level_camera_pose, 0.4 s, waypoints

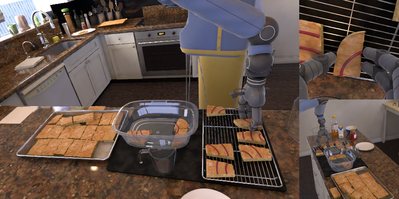R 324 569 605, 1 100 0, 8 0 100, 48, tips 0 -36 176, 15 35 178, -15 35 178. Base. Camera 615, -9 55 83, 99 15 0
R581642401501600500508500600048t500500500i500500500m500500500 B500500500

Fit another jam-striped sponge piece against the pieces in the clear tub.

R577626402501600498518502598033t500503500i500497500m500499500
